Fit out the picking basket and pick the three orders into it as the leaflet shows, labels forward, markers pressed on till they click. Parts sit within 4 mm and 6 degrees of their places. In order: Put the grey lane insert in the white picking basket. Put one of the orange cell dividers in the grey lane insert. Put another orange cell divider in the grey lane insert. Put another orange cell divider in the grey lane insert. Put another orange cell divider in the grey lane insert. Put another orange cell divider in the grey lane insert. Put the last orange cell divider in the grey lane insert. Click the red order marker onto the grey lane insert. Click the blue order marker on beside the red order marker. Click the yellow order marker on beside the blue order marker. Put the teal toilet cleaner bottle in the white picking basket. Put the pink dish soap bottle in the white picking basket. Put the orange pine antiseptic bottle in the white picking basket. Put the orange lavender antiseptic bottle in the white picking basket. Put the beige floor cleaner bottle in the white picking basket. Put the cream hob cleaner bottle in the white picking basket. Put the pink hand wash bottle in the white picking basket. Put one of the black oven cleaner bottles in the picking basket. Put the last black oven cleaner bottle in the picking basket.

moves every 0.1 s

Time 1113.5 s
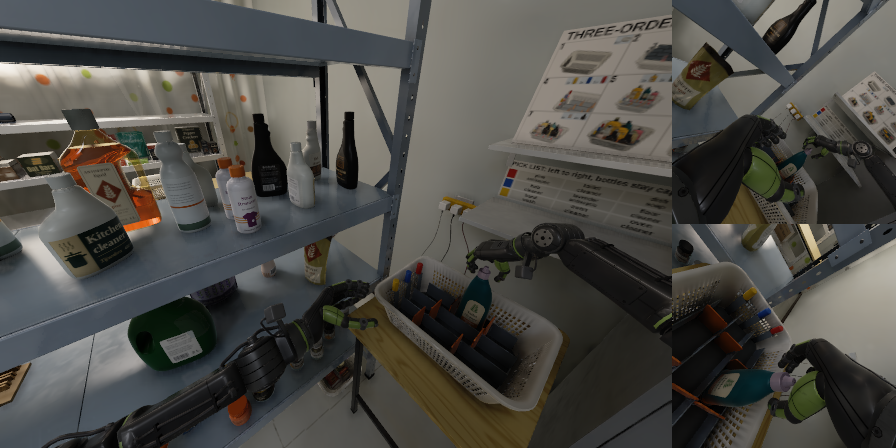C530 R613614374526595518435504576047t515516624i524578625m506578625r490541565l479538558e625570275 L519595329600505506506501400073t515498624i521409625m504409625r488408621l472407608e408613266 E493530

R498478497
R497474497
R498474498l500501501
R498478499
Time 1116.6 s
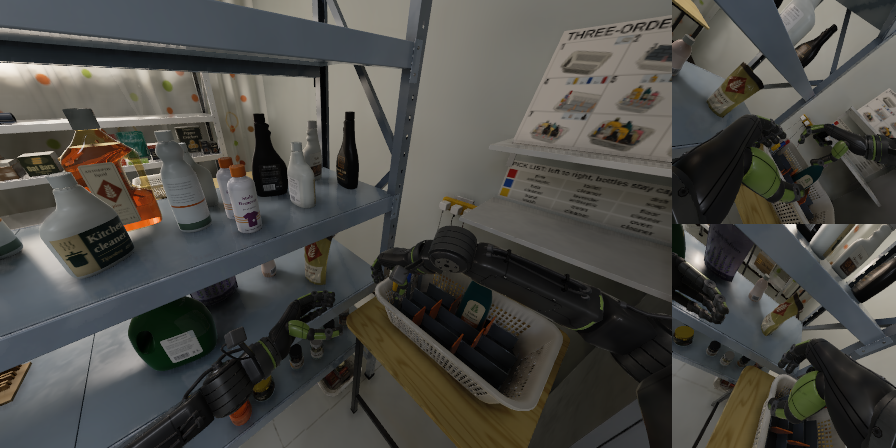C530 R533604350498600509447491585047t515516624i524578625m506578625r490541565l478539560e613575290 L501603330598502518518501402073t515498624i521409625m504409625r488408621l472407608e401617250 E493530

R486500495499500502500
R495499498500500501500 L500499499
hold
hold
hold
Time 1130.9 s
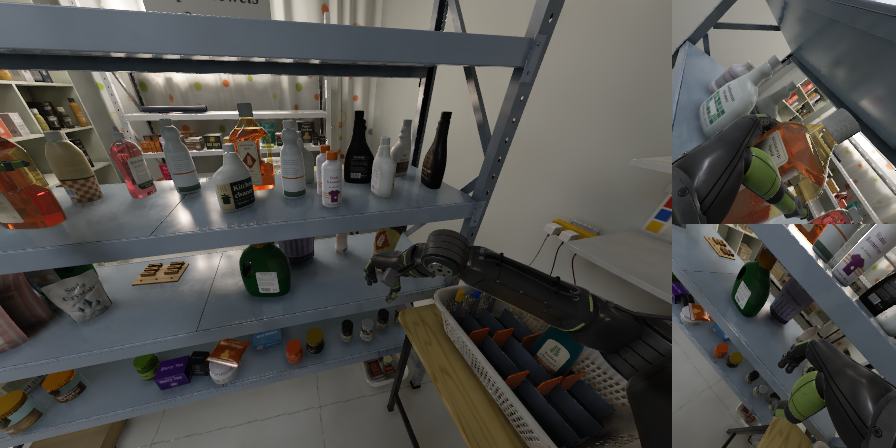C530 R531604348496600508448491585047t515516624i524578625m506578625r490541565l478539560e613576291 L325531362496496600600502504096t513517620i520386619m503386622r487387618l470394601e378573256 E493530

L499503496
L502497498
Lt503467504r501512504l500504502
hold
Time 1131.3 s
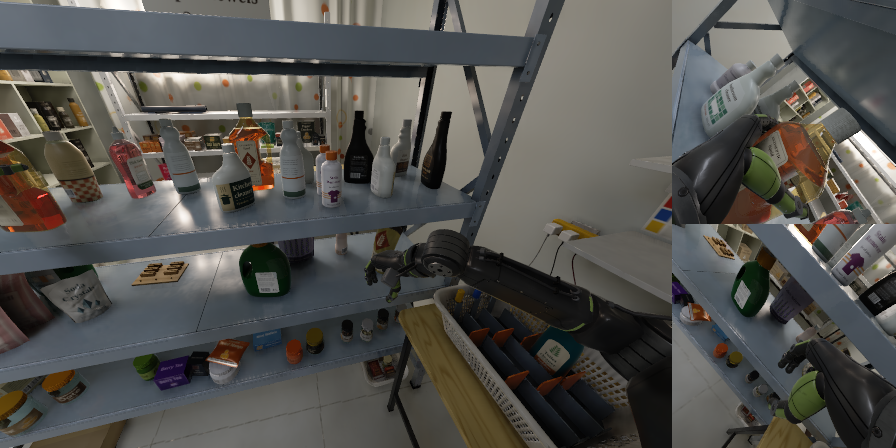C530 R531604348496600508448491585047t515516624i524578625m506578625r490541565l478539560e613576290 L324532362496496600600502504096t514517620i520386619m503386622r486387619l471395602e378574254 E493530

hold
L502498498r502513504l499502501
L502500498
L503501498
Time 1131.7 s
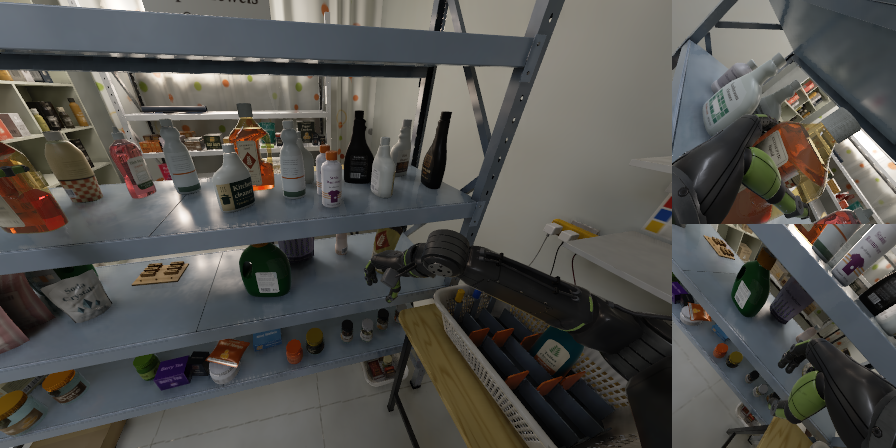C530 R531604348496600508448491585047t515516624i524578625m506578625r490541565l478539560e613576291 L324534362496497600600502504096t514517621i520386619m503386622r486387619l470395601e378574254 E493530

L503500498
L502500498
L502501498t500468504r502514504l500502501
L503502498
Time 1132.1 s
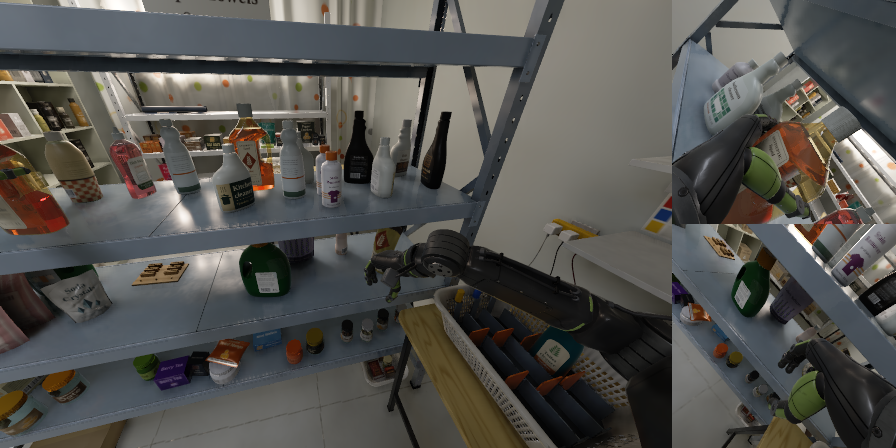C530 R530604348496600508448491585047t515516624i524578625m506578625r490541565l478539560e613576291 L324535361496496600600502504096t516517621i520386619m504386622r487388619l471395602e378575254 E493530

L503503499
L502497499
L501496500t496468504r500514504l500501501
hold
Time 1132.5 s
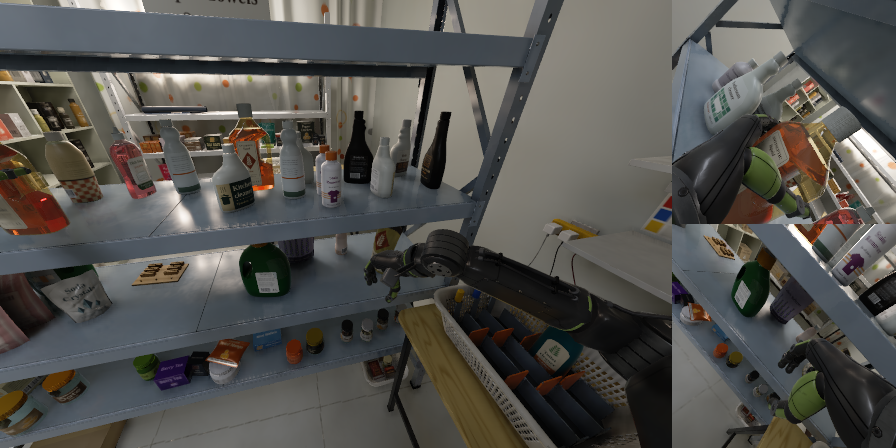C530 R530604349496600508448491585047t515516624i524578625m506578625r490541565l478539560e613576291 L324535362496496600600502504096t516518621i520386619m504387622r487388619l471395602e378575254 E493530

hold
Lt496468503m501515502l500503501
hold
L502496498
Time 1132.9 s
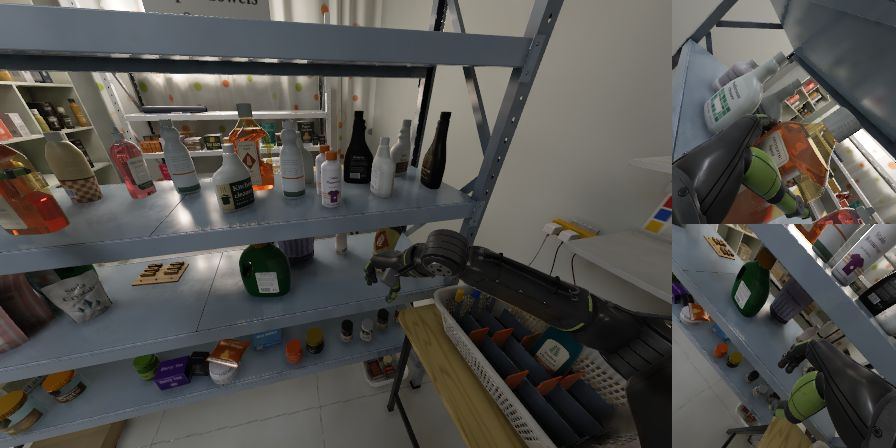C530 R530604348496600508448491585047t515516624i524578625m506578625r490541565l478539560e613576291 L324535362496497600600502504096t515518621i520386619m503387622r487388619l471395602e378575254 E493530

Lt496468503l501501501
hold
hold
Lt495469503r502515504l501503502
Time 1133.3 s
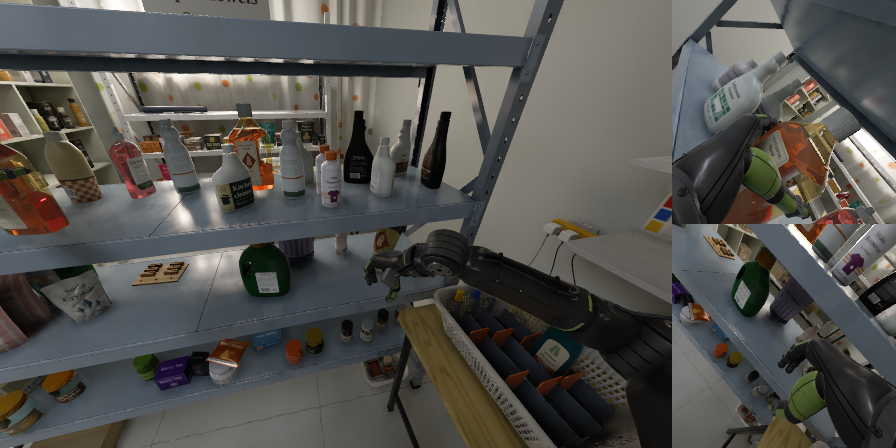C530 R530604348496600508448491585047t515516624i524578625m506578625r490541565l478539560e613576291 L324535362496497600600501504096t515517621i520386619m503386622r487388619l471395602e378575254 E493530

L502498498t497483504i501511504m501508502r501508503l500502501
Lt500498500i500501500m500501500r500501500l500501500
Lt500502499i500498499m500498499r500498499l500498498
L502498499500500500500t500503498i500496497m500496497r500496497l500495497
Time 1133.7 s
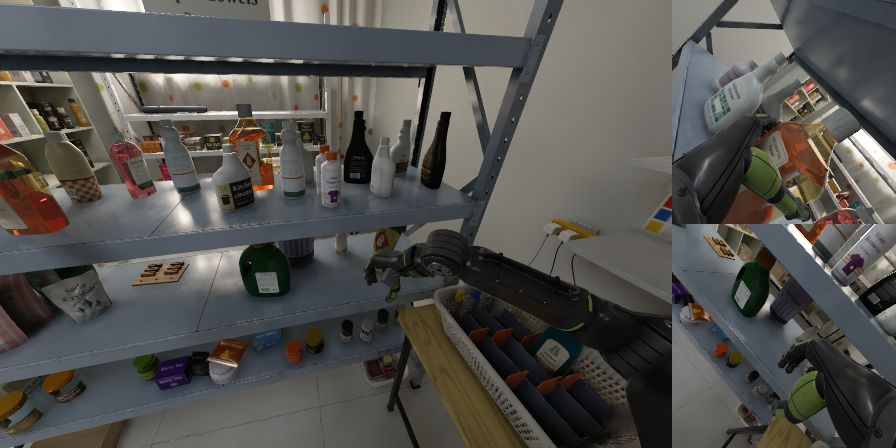C530 R530604349496600508448491585047t515516624i524578625m506578625r490541565l478539560e613576291 L324534362496496600600502504096t515520619i520384618m503385621r487386619l471396602e378575254 E493530

Lt500506496i500491493m500493494r500491494l498484487
Lt501514490i501486489m501490491r500484487l498482485
Li501490492m501490491r501487489l499488489
Lt499508493i501496497m501492494r501493494l500495495
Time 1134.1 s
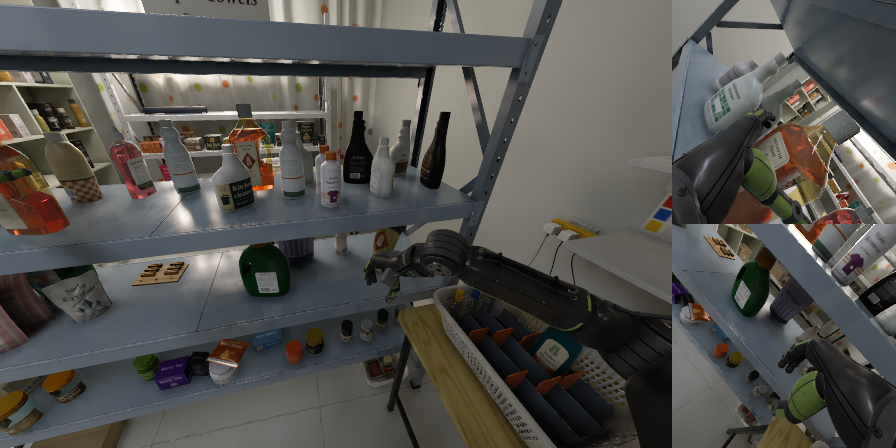C530 R530604349496600508448491585047t515516624i524578625m506578625r490541565l478539560e612576291 L324534362496496600600501504096t516533610i521372608m504374612r487371607l470379588e377575255 E493530

Lt499503496r501499498l500497496
hold
L502499493
L502499480
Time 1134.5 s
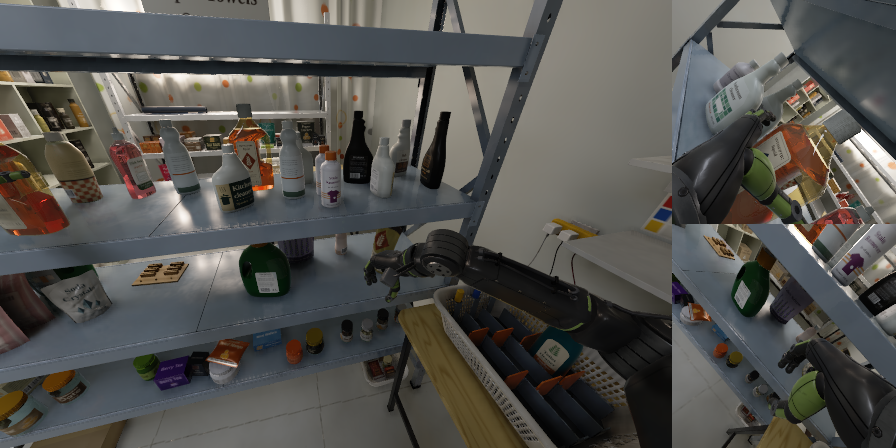C530 R530604349496600508448491585047t515516624i524578625m506578625r490541565l478539560e612576291 L324535360496497600600501504096t515535608i521372609m504371610r488371606l470378587e377575253 E493530

L503500468
L507501461
L515503463e488496453
L526507470
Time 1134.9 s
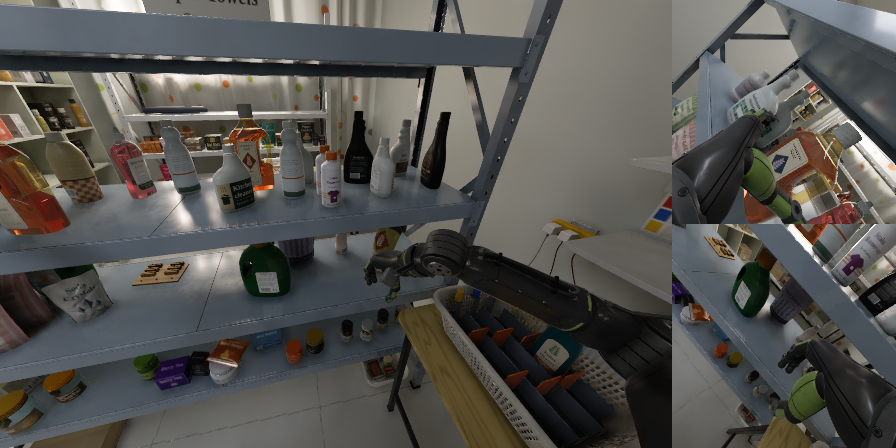C530 R530604349496600508448491585047t515516624i524578625m506578625r490541565l478539560e612576292 L329536345495496600600501505096t515535607i521372609m504371610r488371606l470378588e372576236 E493530

L535510476
L538512480499501500500e500508474
L539513480e505522484
L540515478499500500500e508528486
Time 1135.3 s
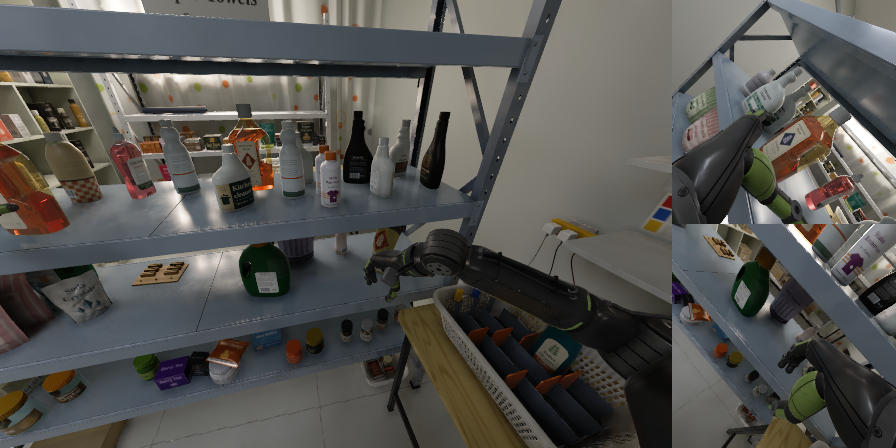C530 R530604349496600508448491585047t515516624i524578625m506578625r490541565l478539560e612576292 L345543336496498600600501504096t515535607i521372609m504371610r488371606l470378588e372579223 E493530

L540514476499499500500e509528487
L542515475e511530489
L543515475499500499500e512529490
L542515476e512525490
